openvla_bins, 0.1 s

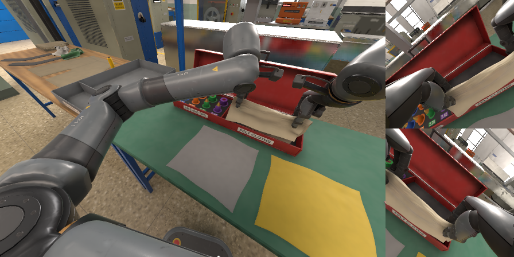R 327 -24 406, -1 70 72, 51 -61 60, 0, tips 16 34 125, 24 49 124, 6 50 124, -14 43 57. L 171 -95 474, 0 71 71, -50 61 -61, 0, tips 16 -41 124, 24 -56 125, 6 -55 124, -14 -43 56. Base. Head 14 46. Camera 418, 0 -70 -72

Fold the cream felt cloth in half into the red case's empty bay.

128 124 124 128 128 128 0 128 128 128 128 128 128 128 128 128 128 128 128 128 124 124 128 128 128 0 128 128 128 128 128 128 128 128 128 128 128 128 128 128 128 128 128
